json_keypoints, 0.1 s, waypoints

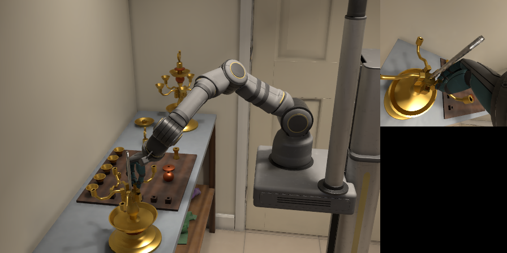R 507 311 189, 5 8 -100, 86 -51 1, 6, tips 13 31 105, 18 50 106, 4 48 105. Base. Camera 146 1336 857, 17 -89 -42, -98 -18 -2
{"arm": {"points": [500.7, 301.5, 308.8, 496.1, 317.4, 189.3, 518.1, 304.2, 189.4], "thumb": [13.3, 30.6, 104.8], "index": [18.3, 49.6, 105.5], "middle": [3.9, 48.2, 105.5]}, "base": [0.0, 0.0, 0.000]}

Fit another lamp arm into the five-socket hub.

{"arm": {"points": [510.4, 297.4, 309.0, 503.5, 311.3, 189.6, 522.9, 306.5, 189.6], "thumb": [15.0, 50.1, 96.9], "index": [16.7, 37.1, 100.5], "middle": [4.1, 40.5, 101.7]}, "base": [0.1, -0.1, 0.000]}
